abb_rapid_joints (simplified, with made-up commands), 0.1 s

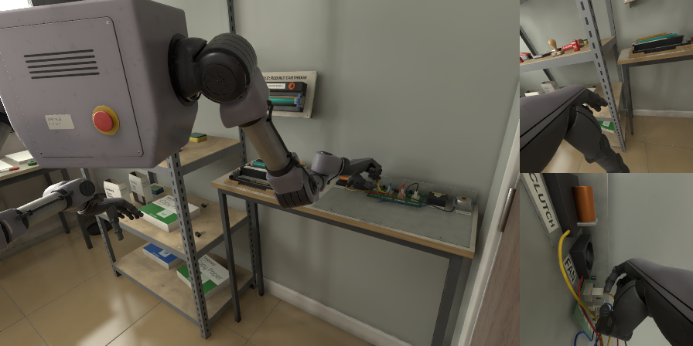R joints 18 18 56 -59 -62 40, 507 -607 43, -31 -76 -57, 83 -51 24, 10, tips 15 29 108, 22 64 109, 5 43 74, -11 40 66, -27 38 59. L joints -51 5 139 21 -44 7, 226 213 12, 9 -37 -92, -99 -7 -7, 96, tips 15 12 123, 26 -105 124, 5 -106 125, -16 -106 122, -40 -102 103. Torso joints 502. Base. Camera -498 -387 503, 91 19 -38, 18 -98 -7
T_ROB_R: MoveAbsJ [18.3,18.1,56.5,-58.7,-61.7,39.9], v10, fine, tool0;
T_ROB_R: g_MoveTo 10.0;
T_ROB_R: Set_thumb [15.5,28.7,108.2];
T_ROB_R: Set_index [22.4,63.9,109.2];
T_ROB_R: Set_middle [5.0,43.5,74.0];
T_ROB_R: Set_ring [-11.3,40.0,65.9];
T_ROB_R: Set_little [-27.1,37.9,59.4];
T_ROB_L: MoveAbsJ [-51.5,5.4,138.6,20.6,-43.7,7.2], v10, fine, tool0;
T_ROB_L: g_MoveTo 96.0;
T_ROB_L: Set_thumb [15.0,12.0,123.1];
T_ROB_L: Set_index [25.9,-105.4,124.4];
T_ROB_L: Set_middle [5.0,-106.2,125.3];
T_ROB_L: Set_ring [-16.1,-106.4,121.7];
T_ROB_L: Set_little [-39.7,-102.0,103.2];
Set_torso [502.4];
Set_base [0.0,0.0,0.0];

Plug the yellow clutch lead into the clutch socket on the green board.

T_ROB_R: MoveAbsJ [17.2,17.2,55.1,-58.9,-61.5,40.5], v150, fine, tool0;
T_ROB_R: g_MoveTo 9.4;
T_ROB_R: Set_thumb [15.4,28.8,108.2];
T_ROB_R: Set_index [22.5,62.3,112.4];
T_ROB_R: Set_middle [5.0,43.6,73.3];
T_ROB_R: Set_ring [-11.5,40.0,66.0];
T_ROB_R: Set_little [-27.4,37.8,59.5];
Set_torso [501.2];
